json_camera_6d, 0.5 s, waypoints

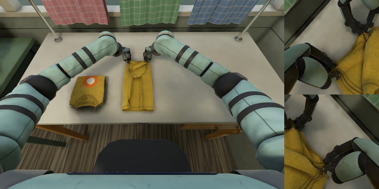R 30 -195 669, -14 54 83, -27 -83 50, 0, tips 16 36 101, 22 48 105, 3 49 104. L -80 -188 665, 13 55 82, -28 82 -50, 0, tips 15 -36 101, 17 -50 104, 3 -49 104. Base. Head 0 54. Camera 1350, 0 -47 -88
{"right": {"position": [0.030, -0.195, 0.669], "rotation": [-0.954, 0.152, -0.260, -0.267, -0.827, 0.495], "gripper": 0.000, "thumb": [0.016, 0.036, 0.101], "index": [0.022, 0.048, 0.105], "middle": [0.003, 0.049, 0.104]}, "left": {"position": [-0.080, -0.188, 0.665], "rotation": [0.951, 0.162, -0.263, -0.278, 0.819, -0.502], "gripper": 0.000, "thumb": [0.015, -0.036, 0.101], "index": [0.017, -0.050, 0.104], "middle": [0.003, -0.049, 0.104]}, "base": [0.000, 0.000, 0.000], "head": [0.000, 0.950]}

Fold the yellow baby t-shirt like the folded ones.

{"right": {"position": [0.030, -0.192, 0.670], "rotation": [-0.954, 0.153, -0.259, -0.268, -0.825, 0.498], "gripper": 0.000, "thumb": [0.017, 0.061, 0.089], "index": [0.016, 0.028, 0.095], "middle": [0.004, 0.039, 0.099]}, "left": {"position": [-0.081, -0.186, 0.666], "rotation": [0.951, 0.162, -0.263, -0.279, 0.818, -0.504], "gripper": 0.000, "thumb": [0.017, -0.060, 0.089], "index": [0.016, -0.031, 0.095], "middle": [0.004, -0.040, 0.101]}, "base": [0.000, 0.000, 0.000], "head": [0.002, 0.948]}
